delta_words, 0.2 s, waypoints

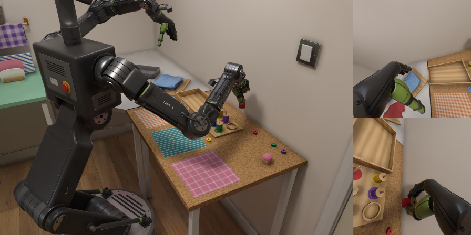R 295 603 1127, 36 93 -6, 13 1 99, 22, tips 15 28 124, 24 64 125, 7 67 125, -10 43 56, -22 42 51. L -49 365 1304, 0 100 0, -62 0 -79, 96, tips 15 12 123, 21 -106 124, 4 -106 125, -13 -107 122, -28 -104 102. Base. Camera 731, -1 52 85, 100 1 0

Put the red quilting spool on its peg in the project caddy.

R left 15 up 4 away 2 cw 8 close 15t500510497i499496499m499493497r500500500l500500500 L right 0 tipaway 0 B500500500
